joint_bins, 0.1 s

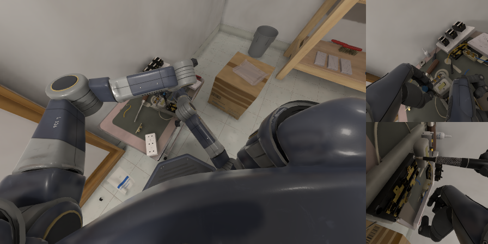R joints 75 -2 -95 104 -38 -52 -26, 513 -175 523, 47 -66 -59, 82 58 0, 13, tips 18 27 106, 18 67 108, 7 44 74, -10 40 66, -21 39 59. L joints -8 81 -90 80 47 -110 119, 475 -54 611, 4 2 -100, -80 -60 -4, 5, tips 15 -37 124, 24 -55 125, 6 -59 125, -10 -43 56, -22 -42 51. Torso joints 243. Camera 92 -20 1083, 42 -13 -90, -31 -95 0

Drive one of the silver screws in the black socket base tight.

128 128 128 128 128 128 128 35 128 128 128 128 128 128 128 128 128 128 128 128 128 128 128 128 128 128 128 128 128 128 0 128 128 128 128 128 128 128 128 128 128 128 128 128 128 128 128
